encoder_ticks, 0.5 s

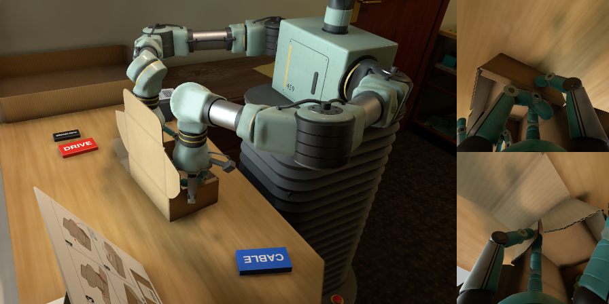R joints 86 26 -84 97 -134 113 98, 521 -94 885, 7 1 -100, -43 90 -2, 68, tips 0 -6 143, 98 55 127, 1 8 142. L joints 100 30 -102 104 -113 96 110, 482 116 896, 1 0 -100, 40 92 0, 24, tips 0 13 140, -18 9 97, -24 -14 150. Torso joints 302. Base. Camera 773 751 1482, -43 -71 -55, -88 48 6
3023,2340,1091,3150,520,3336,3163,68,0,-6,143,98,55,127,1,8,142,3181,2385,885,3235,757,3145,3304,24,0,13,140,-18,9,97,-24,-14,150,302,0,0,2048

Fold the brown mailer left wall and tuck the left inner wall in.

3021,2339,1089,3151,516,3335,3169,70,0,8,133,102,58,121,6,-5,135,3180,2384,884,3233,757,3144,3303,20,0,10,138,-18,10,95,-18,-10,148,302,0,0,2048
